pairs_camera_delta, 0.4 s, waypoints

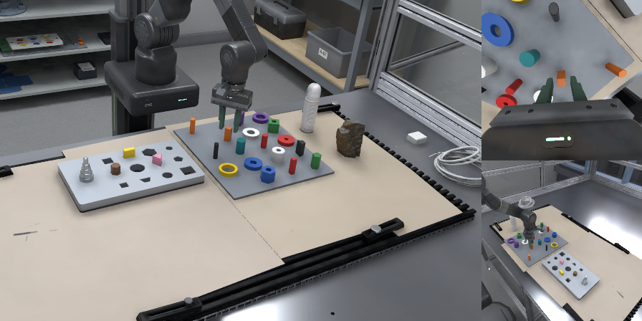R -35 -102 1711, -11 83 54, -95 -25 20, 34. Base. Camera 1732, 10 -84 -54

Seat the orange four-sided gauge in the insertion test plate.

position x=-2 y=+10 z=+7 rotation rx=-0.1 ry=-0.2 rz=-0.3 grip=-34 | base forward=+0 left=+0 turn_left=+0.0
